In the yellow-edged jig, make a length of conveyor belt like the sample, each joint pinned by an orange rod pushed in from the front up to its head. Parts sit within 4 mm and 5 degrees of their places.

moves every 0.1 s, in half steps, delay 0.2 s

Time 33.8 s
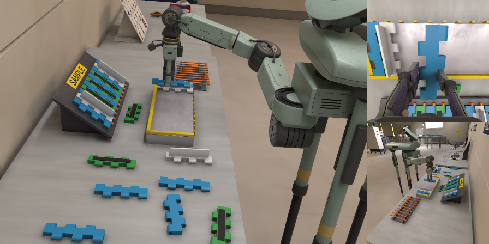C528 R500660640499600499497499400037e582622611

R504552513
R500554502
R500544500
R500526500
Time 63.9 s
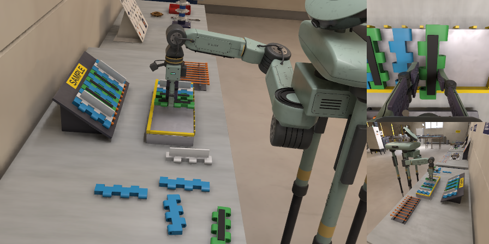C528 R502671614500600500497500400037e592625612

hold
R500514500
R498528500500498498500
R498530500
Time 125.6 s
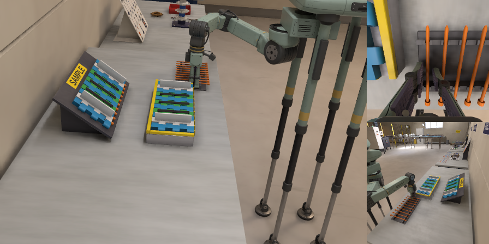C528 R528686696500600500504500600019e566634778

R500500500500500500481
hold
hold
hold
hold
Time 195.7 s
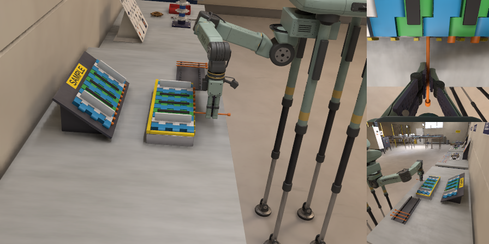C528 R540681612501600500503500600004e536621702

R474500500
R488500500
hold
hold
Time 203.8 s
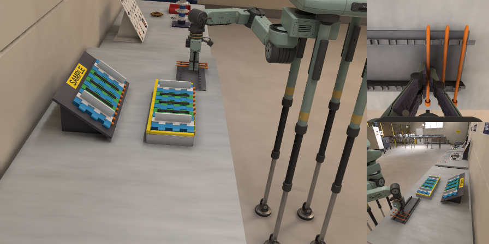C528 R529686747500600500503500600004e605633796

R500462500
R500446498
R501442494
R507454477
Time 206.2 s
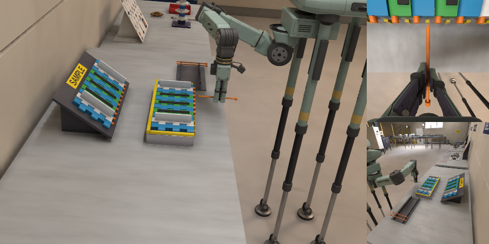C528 R550675632500600501503499600004e539615724

R496504395
R495510419
R496516443
R498524473
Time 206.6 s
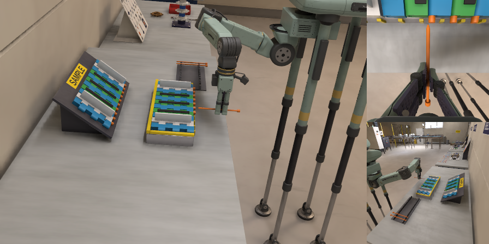C528 R549676607500600501503499600004e538616699

R497530492
R498522500
hold
R500502500
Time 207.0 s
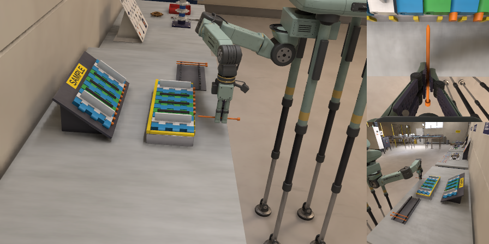C528 R549681602500600500503500600004e538619691

hold
hold
hold
R492498501
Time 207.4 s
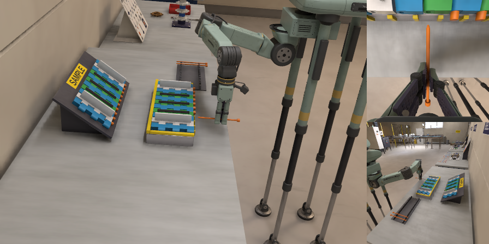C528 R549681602500600500503500600004e537619691

R484498502
R478500501
R474500500
R470500500
R466500501
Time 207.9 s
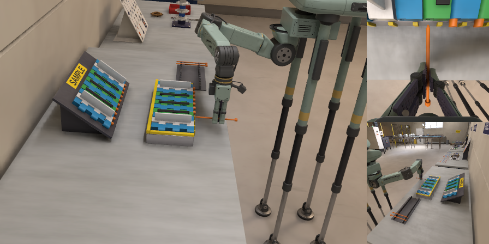C528 R546681602500600500503500600004e537620692

R460500501
R454500500
R456500500
R466500501
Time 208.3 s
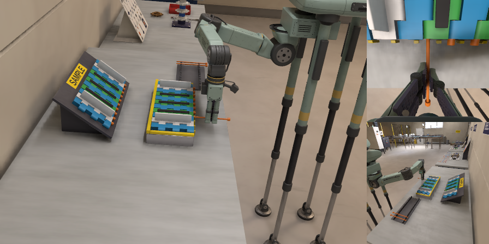C528 R539681602500600500503500600004e537621693

R482500502
hold
hold
hold
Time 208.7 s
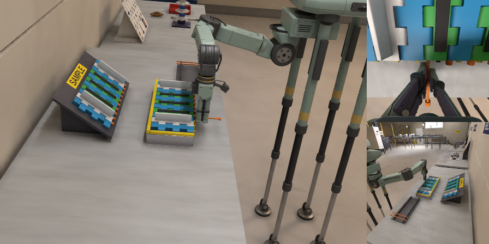C528 R531681602500600500503500600004e537622693

R500500500500500500512
hold
hold
hold
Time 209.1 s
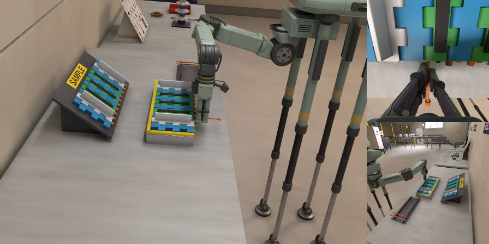C528 R531681602500600500503500600007e537622693

hold
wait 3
R526500500
R555500497
R583498497
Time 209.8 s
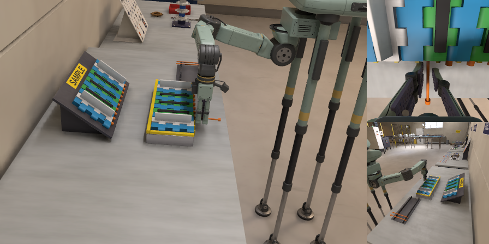C528 R531681602500600500503500600018e537622693

R597498497
R587500498
R567500499
R540500501
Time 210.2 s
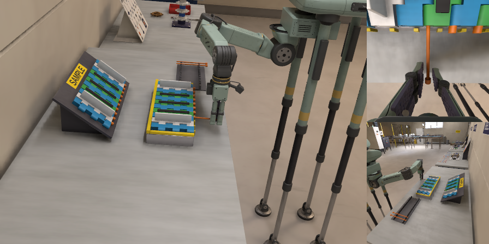C528 R547681602500600500503500600018e537620692

R519500507
R502500516
R487500522
R463500517
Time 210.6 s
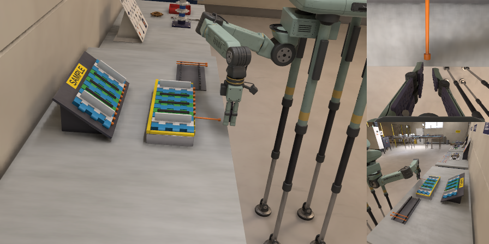C528 R557681602499600500503500600018e538618691

R442500508
R427500502
R421500501
R427500502
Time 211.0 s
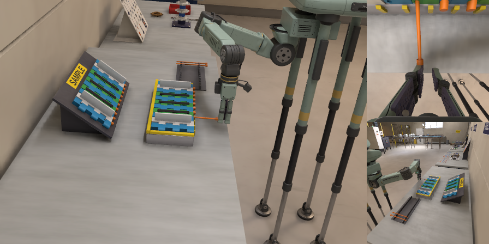C528 R550681606500600500503500600018e537619695

R437500502
R455500502
R474500500
R488500500
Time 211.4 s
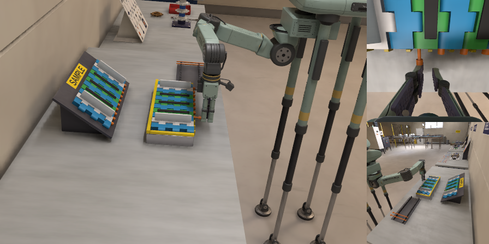C528 R535681606500600500503500600018e536622696

hold
hold
R504482501
R506464501
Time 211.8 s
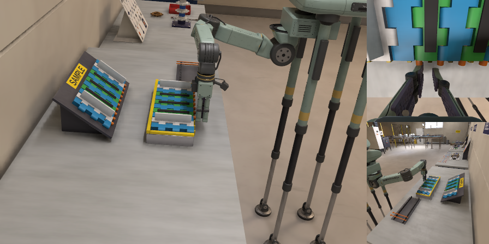C528 R531681606500600500503500600018e536622696

R509454507
R509456519
R504472545
R501488569
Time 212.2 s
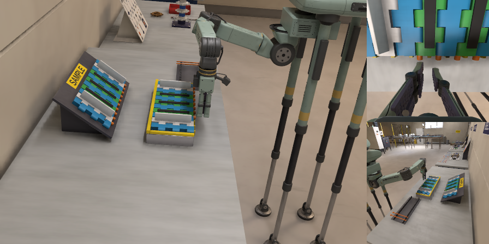C528 R532675607500600500503500600018e537619697

R497500596
R496502617e508492616
R497502629e517494625
R496500637e526502633
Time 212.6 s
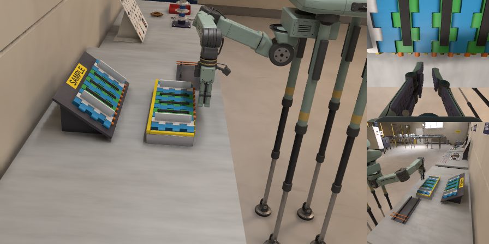C528 R533671621499600500503500600018e537616711

R496500637e537506630
R496502635
R497502639
R498502637
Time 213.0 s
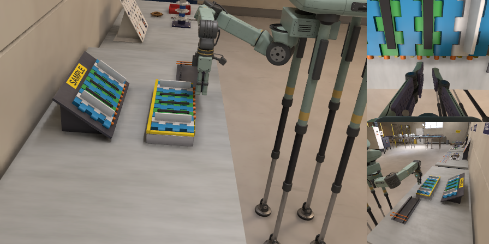C528 R532671649499600499503501600018e542616739

R496502637
R496502635
R496500637
R496500637
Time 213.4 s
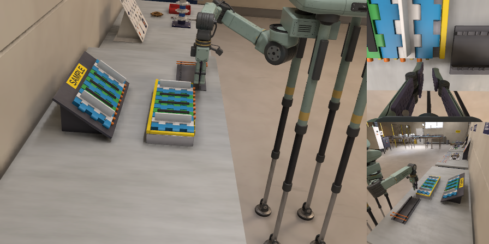C528 R532672678499600499503501600018e556621765

R496502635e599514574
R494502636e610492563
R495500639e608496553
R495500639e599508544
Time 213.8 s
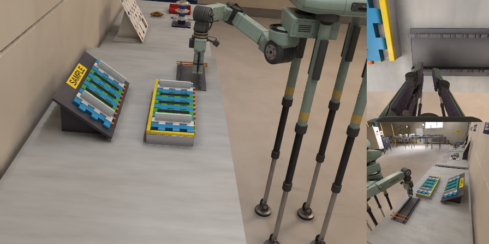C528 R531672706500600499503501600018e576626784

R496502631e593490529
R496504621e580488519
R496504604
R498508576
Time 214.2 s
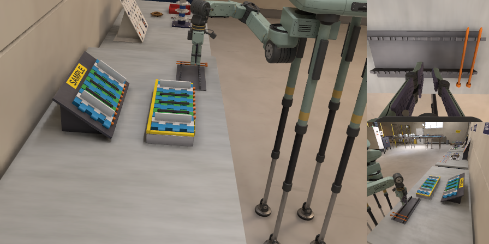C528 R530672735500600499503501600018e598626793

R497522550
R499530524
R499522508
hold
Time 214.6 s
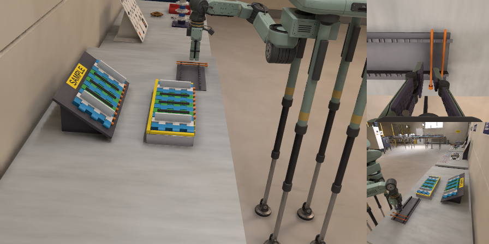C528 R530674753500600499503501600018e608628796

hold
hold
R500516500
R500532502
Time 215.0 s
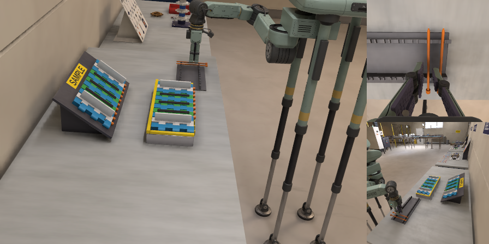C528 R530677754500600500503500600018e608629796

R500540502
R500538500
R500522500
hold
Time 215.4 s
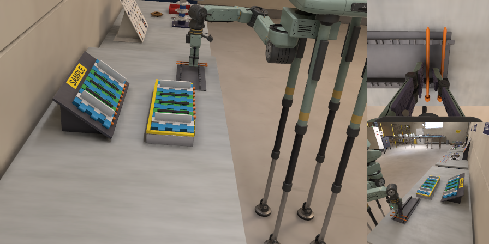C528 R529684754500600500503500600018e608632797

R500500500
hold
R500500500500500500482
hold
hold
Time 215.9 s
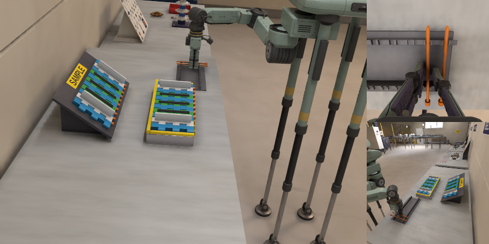C528 R529686754500600500503500600018e609634797

hold
hold
hold
hold
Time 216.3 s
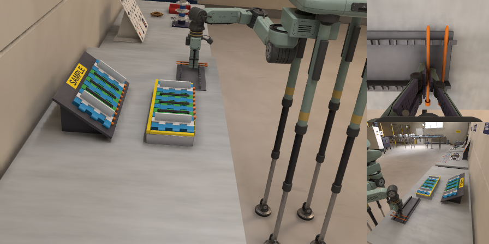C528 R530686754500600500503500600004e609634797

hold
R500482500
R500462500
R500444498
R501440492
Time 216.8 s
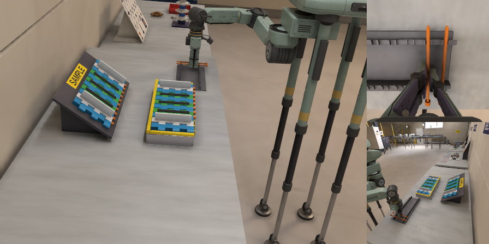C528 R529684754500600500503500600004e609633797

R507456475
R514476454
R522494426
R529500403
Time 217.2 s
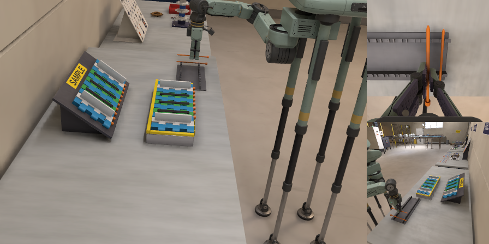C528 R530673752500600500503500600004e608627796

R534502385e458474484
R539502376e448468479
R540504370e435466471
R540504372e426466462
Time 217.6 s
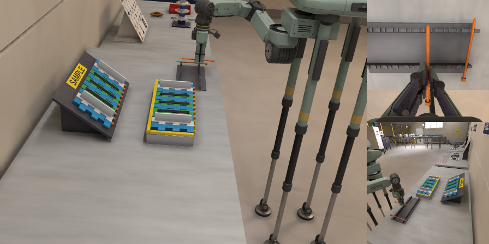C528 R536672733500600501503499600004e602623793

R540502368e414466452
R538502368e395490443
R532502369e386500432
R524504366e375512412
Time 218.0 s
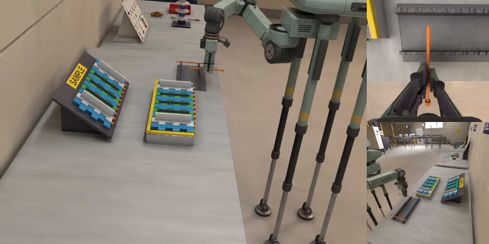C528 R545673705500600501503499600004e585615785

R516502365e383502395
R508504366e391506382
R502502367e404510374
R496504362e419506366
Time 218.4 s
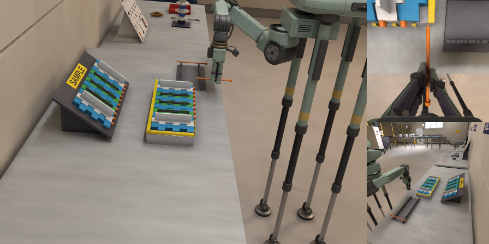C528 R550674676500600501503499600004e560615766

R494504364
R494502362
R495500360e456524361
R494502362e466534364
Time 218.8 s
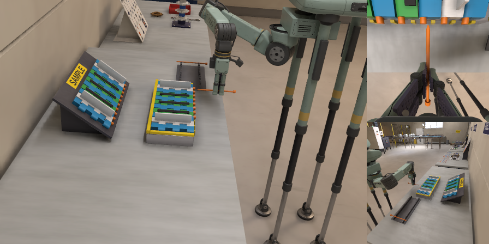C528 R550674648501600501503499600004e543615738

R494504362
R494504364
R495504374
R492504392
